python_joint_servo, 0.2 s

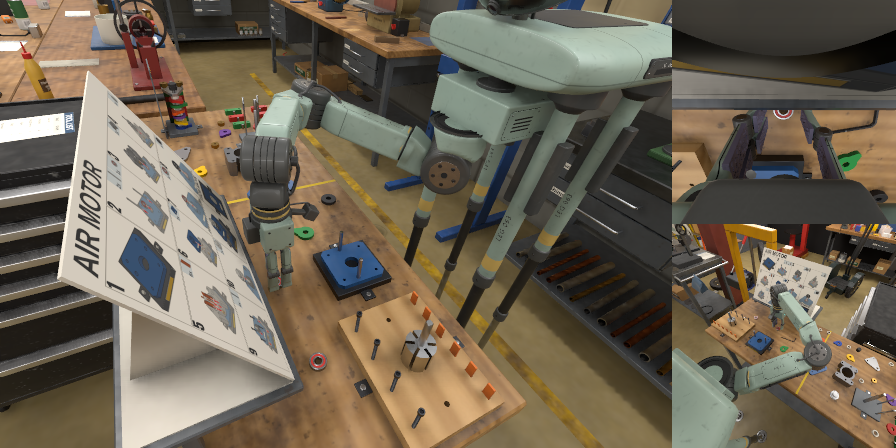R joints 49 102 -79 109 -74 96 -117, 678 59 17, 0 0 -100, -2 -100 0, 44. Torso joints 613. Base. Camera 812 504 524, -39 -66 -64, -89 46 7
arm.servo_j([0.853, 1.786, -1.374, 1.904, -1.300, 1.682, -2.039])
arm.gripper.move(0.044)
torso.move(0.613)
base.move(0.000, 0.000, 0.000)

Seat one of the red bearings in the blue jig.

arm.servo_j([0.855, 1.768, -1.396, 1.918, -1.324, 1.663, -2.035])
